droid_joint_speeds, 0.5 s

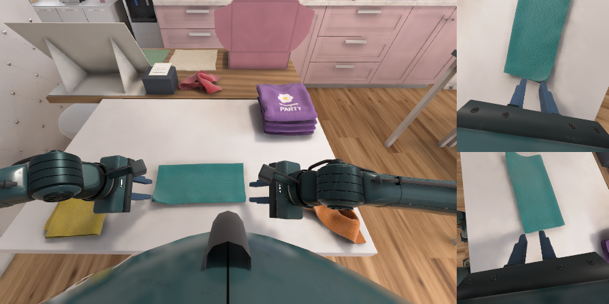R joints 56 54 -84 137 38 -55 -5, 354 -66 859, 39 52 -76, 90 -4 43, 25. L joints 58 74 -81 139 49 -58 -19, 365 206 854, 41 -26 -87, -91 -5 -41, 26. Torso joints 364. Base. Head 0 49. Camera 107 0 1289, 66 0 -75, 0 -100 0

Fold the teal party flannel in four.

[0.25, -0.05, 0.21, -0.01, 0.60, -0.45, 0.33, 0.74, 0.29, -0.27, 0.11, -0.09, 0.51, -0.50, 0.41, 0.76, -0.003, 0.000, 0.000, 0.000, 0.00, 0.00]
